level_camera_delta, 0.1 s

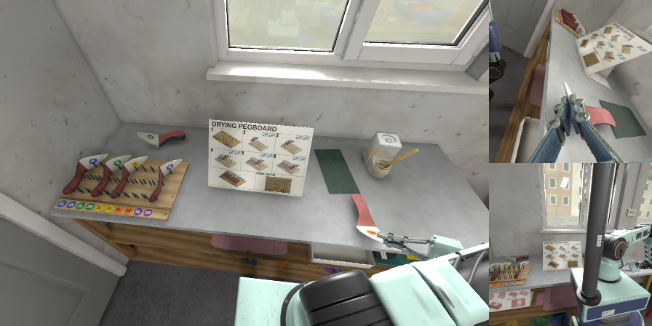R 480 690 259, -79 38 49, 3 -76 65, 3. Base. Head 6 49. Camera 762, 0 75 66, 100 0 0

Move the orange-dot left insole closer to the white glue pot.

R500500500500500500497 B498469500 E499500
